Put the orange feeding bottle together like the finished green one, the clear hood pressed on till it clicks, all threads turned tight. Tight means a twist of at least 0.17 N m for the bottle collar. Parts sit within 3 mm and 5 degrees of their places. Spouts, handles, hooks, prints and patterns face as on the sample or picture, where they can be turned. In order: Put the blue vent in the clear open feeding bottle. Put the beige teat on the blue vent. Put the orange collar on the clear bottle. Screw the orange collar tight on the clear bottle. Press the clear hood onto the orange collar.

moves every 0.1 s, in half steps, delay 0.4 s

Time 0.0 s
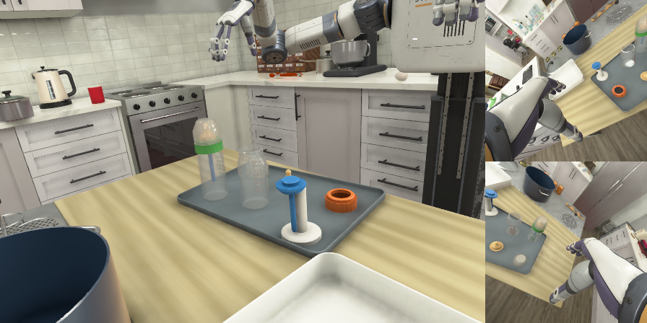C519 R499502482500600500423500436096t515488623i521606624m504606625r487607622l472604602e531501564 L587495384500600500577500564096t515512623i521394624m504394625r487393622l472396602e672474356

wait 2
Ri501500500r500489501l500498501
Ri502500500m501500500r500458494l502476507
Rm502500500r502436467l506446496
Rm502500500r503448447l507438468
Ri501500500r502475456l504462454
Rl502488462
Rl500500484
Rt500501500i500499500m500499500r500501495l501500494 Lt500499500i500501500m500501500r500501500l500501500
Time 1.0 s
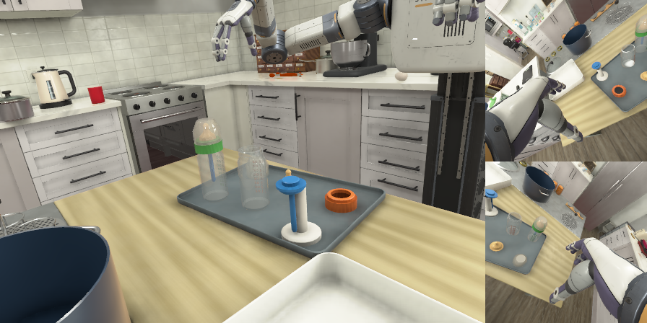C519 R499502482500600500423500436096t515488623i523605624m505606625r488551604l476564606e531501564 L587495384500600500577500564096t515512623i521394624m504394625r487393622l472396602e672474356

R502504491t500512501i500485501m500488500 L497506497503500503500t500496501i500505501m500505500r500505500l500503502
R505508478i500485501 L491514490508500508500i500506501
R507516455500498500500t500514501i500487500m500488500 L482524480516498515500t500492501i500507501m500505500r500505500
R511526431t500510500i500496500m500489500 L476536471524498521500m500505500r500505500l500502501
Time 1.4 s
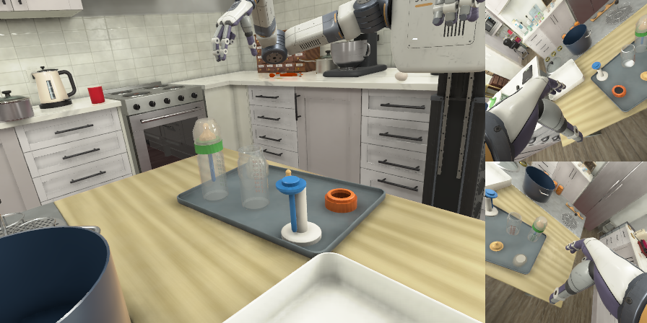C519 R499502482500600500423500436096t515488623i524605624m506606625r490539570l479539561e531501564 L587495384500600500577500564096t515512623i521394624m504394625r487393622l472396602e672474356

R515534412500498500500t500506500i500496500m500495500 L473544466529498526500t500498500i500501500m500501500r500505500l500504502
R519538402500496500500t500504500m500495500 L472546464530498528500t500491501i500505500m500503500
R519540396500496500500t500505500i500497500m500499500r500500499 L473544466528498528500t500499500i500499500m500501500
R519540396t500510500i500495500m500496500r500500497l500501498e490528405 L471546468528498528500t500491501i500503501m500503500
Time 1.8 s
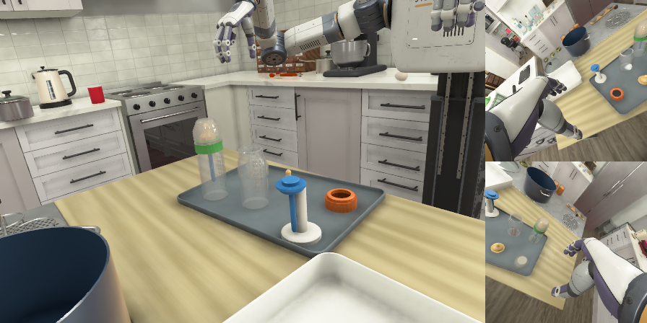C519 R500504476500600500424500435074t515502624i524589625m506593625r490540567l479539559e529504557 L584498382493599508576500565090t515505624i521402626m504399625r488399622l472399604e677479355

R517540397500498500500t500499500i501500500m500499500r500501500l500500501e495526406 L471546468529496526500t500503499i500498500
R519540396500496500500t500497500i500501500l500500501e500522411 L471546466529496526500m500501500
R519542396500496500500r500500501e504518410 L471546466530498528500i500499499
R519540396e508516411 L471548466530498528500
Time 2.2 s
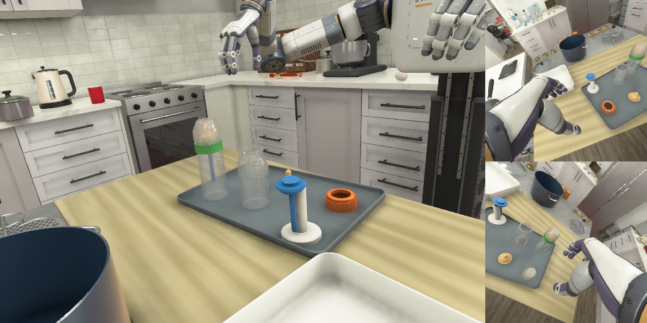C519 R503512456500600500425501434063t515509624i523586625m506587625r490540566l479539559e525509540 L578507375475593527576501565081t515500625i521404626m504402625r488403622l472402606e686489356

R520540398500498500500e511514415 L471548468530496528500t500501500
R519540396500496500500e516510416 L469548469528496528500
R519540396500496500500e520508417 L470548471527498526500
R518540399e523504418 L469548469527498526500
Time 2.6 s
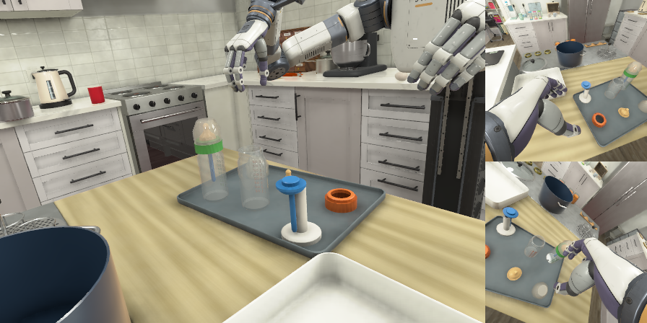C519 R507520435501600501427501432063t515508624i524586625m506586625r490540566l479539560e526513522 L571516370459580545574501567083t515502624i521404626m504404625r488403622l472402606e691496357

R518540399498496500500e527504419 L474544470527496524500
R519540396e529496418 L477538475524496521500
R519540396500496500500e525478421 L483526484516498515500
R520540398e522462424 L492514492508498508500
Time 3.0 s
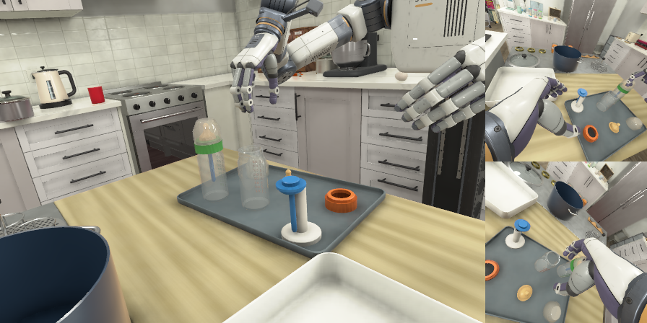C519 R511528414501600502428502430064t515507624i524586625m506586625r490540566l479539560e529514504 L564525364446561558573500568084t515503624i521404625m504404625r488403622l472402606e691504359

R518538401498498500500e523452426 L497504497
R519538402498496500500e527444427
R513530420e529454437 L500500500
R508522442
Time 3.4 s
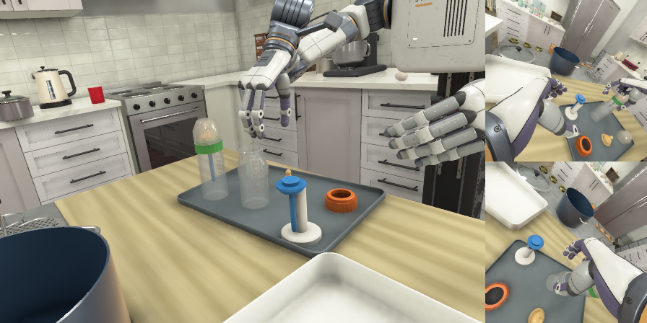C519 R514536394501600502430503429064t515507624i524586625m506586625r490540566l479539560e535511488 L560531360438545565572500569084t515503624i521404625m504404625r488403622l472402606e689511361

R504512466
R502506483
R500502494
hold
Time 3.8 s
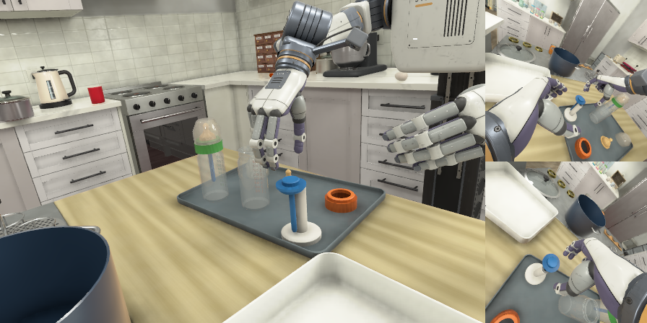C519 R517543376501600502431502427064t515507624i524586625m506586625r490540566l479539560e541502475 L560531359437544564572500570084t515503624i521404625m504404625r488403622l472402606e688512361

hold
R500502500
R500512502
R502526501
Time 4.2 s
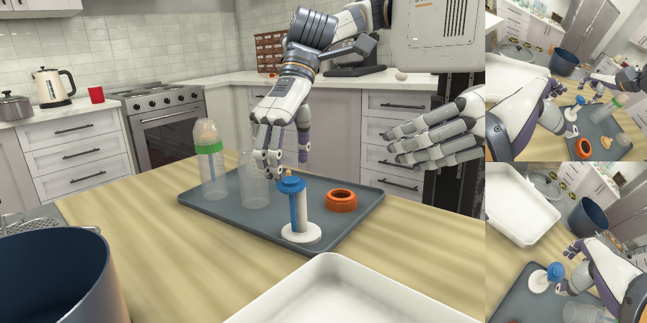C519 R518544372501600502431502427064t515507624i524586625m506586625r490540566l479539560e542502472 L560531360437544564572500570084t515503624i521404625m504404625r488403622l472402606e688512361

R502538501
R500540500t500505500i500495500m500495500
R500528500
R500514500t500505500i500495500m500495500
Rt500504500i500495500m500495500
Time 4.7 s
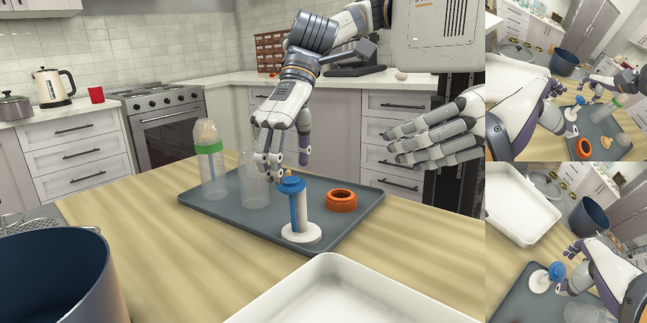C519 R518548372501600502431502427064t515507624i524586625m506586625r490540566l479539560e543504473 L560531360437544564572500570084t515503624i521404625m504404625r488403622l472402606e688512361

R500502500t500504500i500495500m500495500
Rt500504500i500495500m500495500
Rt500504500i500495500m500495500
Rt500501500i500499500m500499500
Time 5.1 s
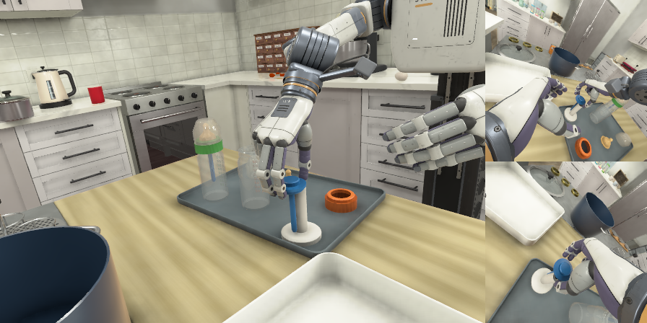C519 R518553372501600502431502427054t515512624i523581625m506581625r490540566l479539560e543505473 L560531359437544564572500570084t515503624i521404625m504404625r488403622l472402606e688512361

Rt500505499i500499499m500498499r500500499l500500499
Rt501510499i500497500m500497499r500500497l500500497
Rt501512498i500495499m500495498l501500497
Rr500500497
R500492500t500511499i499493499m500493499r500500497l501501498
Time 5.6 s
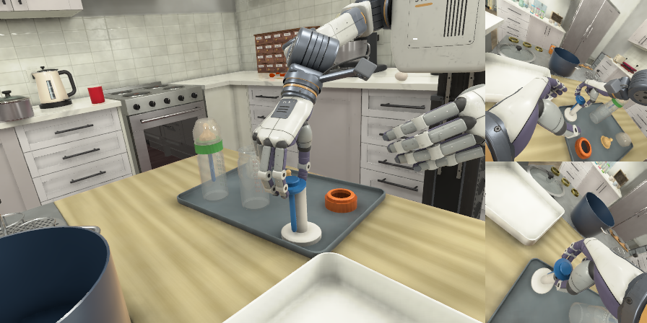C519 R518553372501600502431502427047t515514625i524576626m506576626r490540566l479539560e543505473 L560531359437544564572500570084t515503624i521404625m504404625r488403622l472402606e688512361

R500476500l501501498
R500450500r500500497l500500498
R500420502r500500497l500500498
R500394500
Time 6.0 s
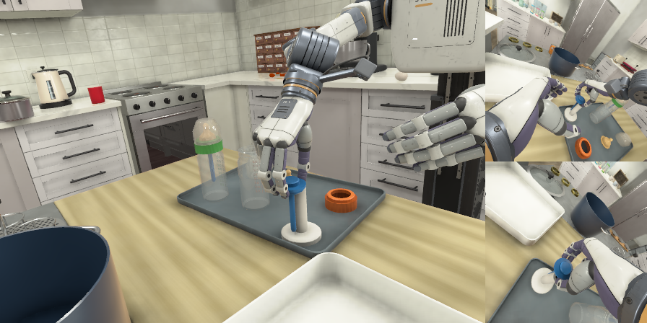C519 R518553372501600502431502427043t516517624i524576625m506576625r490540563l479539557e543505473 L560531359437544564572500570084t515503624i521404625m504404625r488403622l472402606e688512361

R500382500t500511498r500501497l500501498e495448495
R494394516498500500500
R482414542
R463448573r500501499l500501499
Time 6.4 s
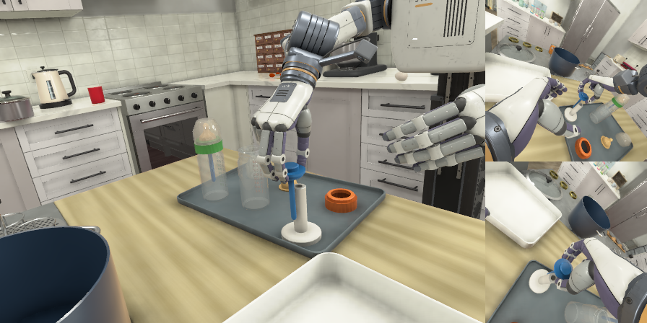C519 R518541372501600501431502427042t515517624i524574625m506575625r490540559l479540554e541498473 L559531359437544565572500570084t515503624i521404625m504404625r488403622l472402606e688512361

R454476596500500500500
R449496608
R449502610500500500500r499501499l500501499
R455502598e464520596
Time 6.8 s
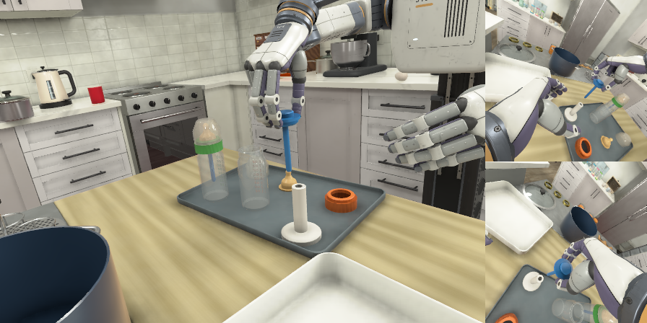C519 R516521378501600500431501427042t515517624i524574625m506575625r490541557l478541552e535492479 L560531359437544565572500570084t515503624i521404625m504404625r488403622l472402606e689512361

R463502584500500500500e476520576
R475502556e486512551
R486504526
R497504505
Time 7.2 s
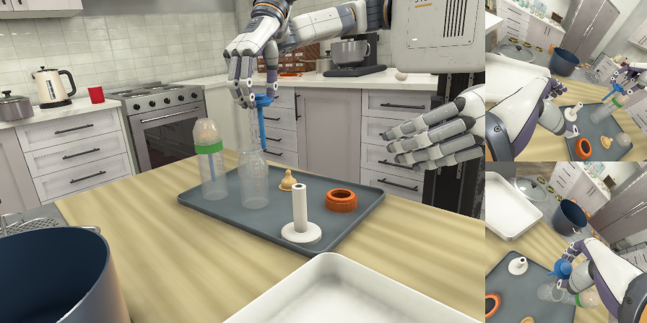C519 R506520399500600500431500428042t515517624i524574625m506575625r490542556l478542551e526495499 L559531360437544565572500570084t515503624i521404625m504404625r488403622l472402606e688512361

hold
hold
hold
hold
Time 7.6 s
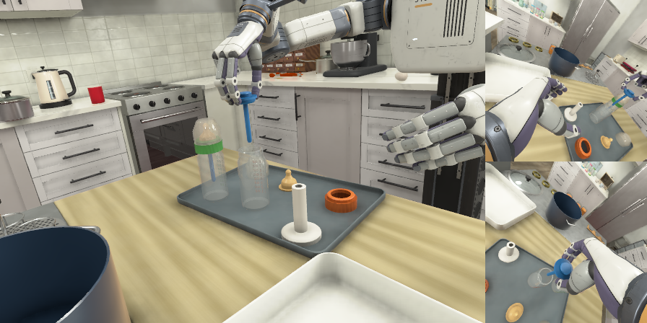C519 R502520409500600500431500428042t515517624i524574625m506575625r490542556l478542551e524497506 L559531360437544564572500570084t515503624i521404625m504404625r488403622l472402606e688512361

R500514500
R502530500
R502552500500500502500
R502566500
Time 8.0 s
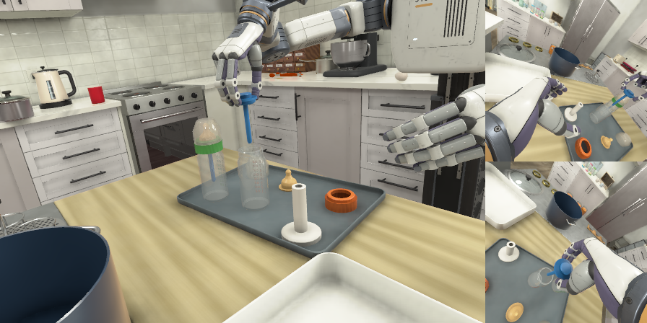C519 R502521409500600500431500428042t515517624i524574625m506575625r490542556l478542551e524497506 L560531360437544564572500570084t515503624i521404625m504404625r488403622l472402606e688512361

R502576500
R500574500
R500558500
R500538500
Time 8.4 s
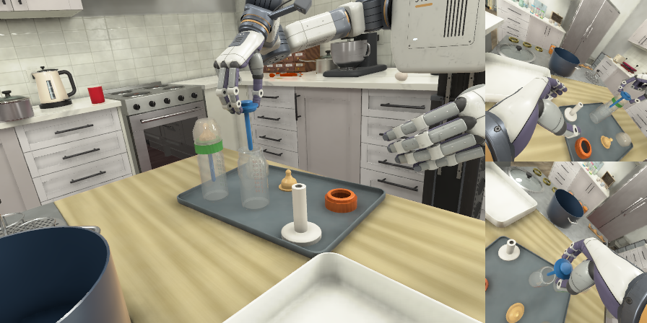C519 R502528408499600500431500428042t515517624i524574625m506575625r490542556l478542551e524501507 L560531359437544564572500570084t515503624i521404625m504404625r488403622l472402606e688512361

R500528500
R500522500
R500516500
R500508500
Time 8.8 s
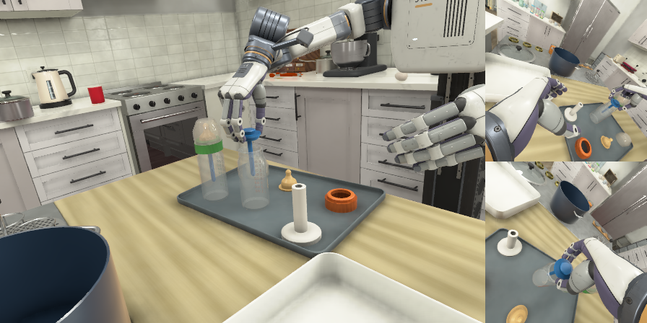C519 R502541408499600500431500428042t515517624i524574625m506575625r490542556l478542551e525506509 L559531359437544564572500570084t515503624i521404625m504404625r488403622l472402606e688512361

hold
R500500500
hold
hold
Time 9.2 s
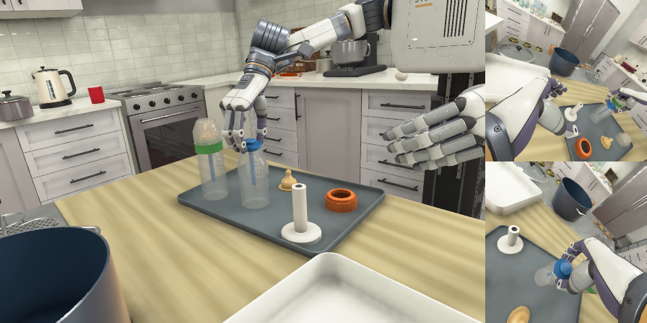C519 R502545408499600500431499428042t515517624i524574625m506575625r490542556l478542551e526508509 L560531359437544564572500570084t515503624i521404625m504404625r488403622l472402606e688512361

R500500500500498500500t500505499i500497499m500497499
Rt499500500i500499500m500499500
R500500500500498500500t500498500i500502500m500502500
Rt500497500i500505500m500505500
Rt500493500i500510500m500510500r500499502l500499501
Rt500493500r500499506l501498505
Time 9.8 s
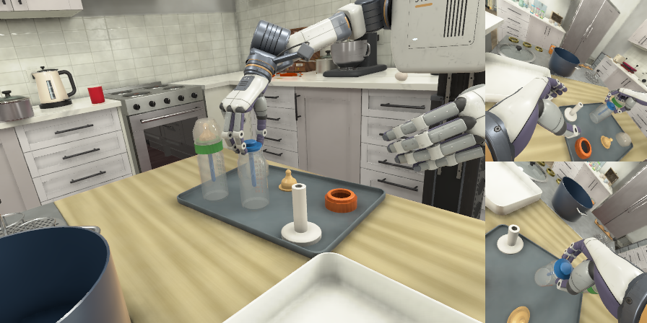C519 R502545408499600500432499427043t515517624i524574625m506575625r490542556l478542551e526508509 L560531359437544564572500570084t515503624i521404625m504404625r488403622l472402606e688512361

Rt500496500i500505500m500505500r500500505l500498503
Rr500499503l501498505
Rr500500502l500500503
R500492500r500500502
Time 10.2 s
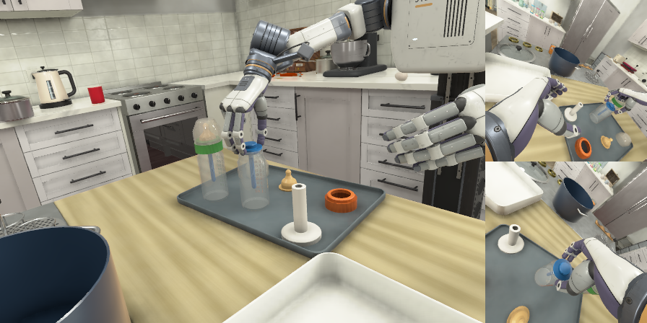C519 R502545408499600500432500427058t515510624i524583625m506584626r490541558l478541552e526508509 L560531359437544564572500570084t515503624i521404625m504404625r488403622l472402606e688512361

R500478502r500500502l500500502
R509464512t500506500i500495500m500495500r500499504l501499502
R528456530l501499502
R552464549i500495500m500495500e492498543
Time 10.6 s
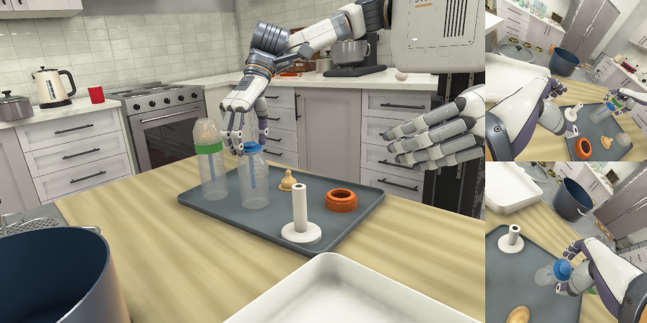C519 R502545408499600500432500427061t515509624i524584625m506585625r490541562l478540557e526508509 L560531359437544564572500570084t515503624i521404625m504404625r488403622l472402606e688512361

R570484565t500503500i500498500m500498499e494510559
R573518568t501507500i500496500m500496499r500501498l500500498
R565556562501498498500t500501500i500499500m500499500r500501500l501500500
R549586545t500505500i500497500m500496500r500500499l500500499
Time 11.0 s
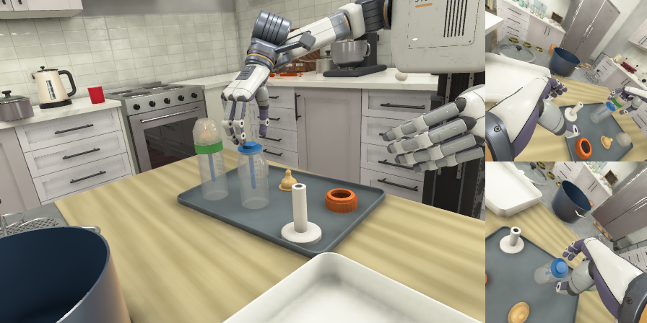C519 R506538412499600500432499427052t515514624i524580625m506581626r490540566l479539559e524505514 L560531359437544565572500570084t515503624i521404625m504404625r488403622l472402606e688512361

R530604528t500497500i500501500m501501500r500500501l500500501
R518602516
R511586510m500502500
R505558505
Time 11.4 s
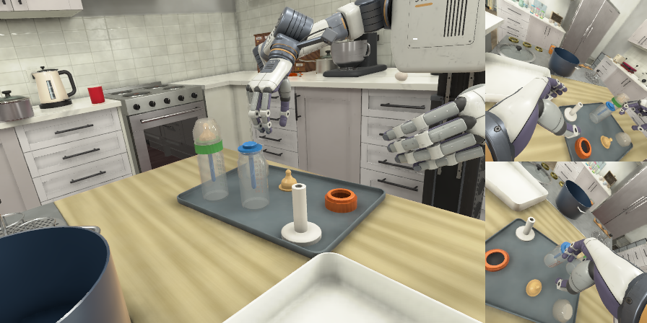C519 R519544425499600500432499426045t515518624i524577625m506578625r490541565l479539559e525511526 L560531360437544564572500570084t515503624i521404625m504404625r488403622l472402606e688512361

R500530502
R500512500
hold
R500500500
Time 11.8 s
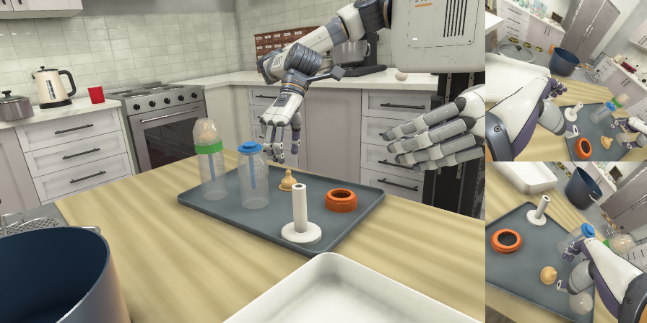C519 R523562428500600500433500426047t515516624i524578625m506578625r490540566l478539559e528518529 L560531359437544564572500570084t515503624i521404625m504404625r488403622l472402606e688512361

hold
hold
R500510500
R500524502
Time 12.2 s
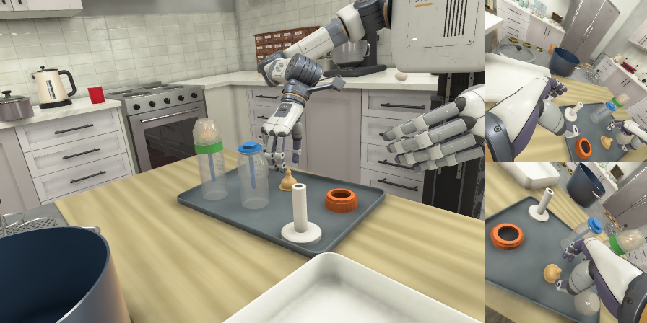C519 R523565428500600500433500426048t515515624i524578625m506578625r490540566l478539559e528518529 L560531359437544564572500570084t515503624i521404625m504404625r488403622l472402606e688512361

R500538502
R500544502
R502546500
R502540500t500505500i500495500m500496500
R500528500
R500514500t500505500m500496500
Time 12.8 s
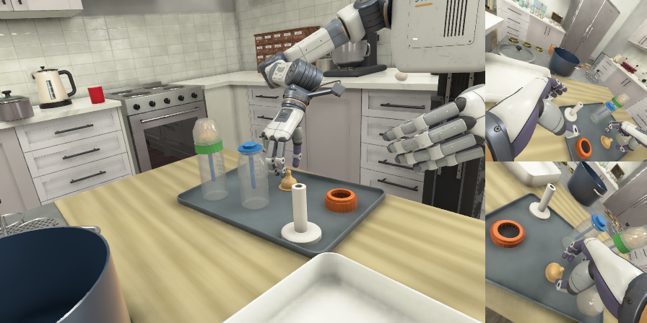C519 R523570428500600500433500426048t515515624i524578625m506578625r490540566l478539559e529521529 L560531359437544564572500570084t515503624i521404625m504404625r488403622l472402606e688512361

Rt500504500i500496500m500496500
Rt500504500i500496500m500496500
R500500500i500496500m500496500
Rt500499500i500496500m500501500
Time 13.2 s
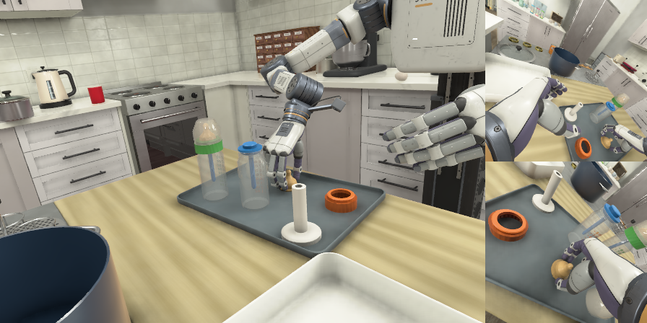C519 R523577428500600500433500426039t515520624i524573625m506575625r490540566l478539559e530523529 L560531359437544564572500570084t515503624i521404625m504404625r488403622l472402606e688512361

Ri500495500
Rt500502500i500499500m500499500
Rt500508499i500499500m500496500r500500499l501500499
Rt501513498i499498499m500494499r500500497l501500497
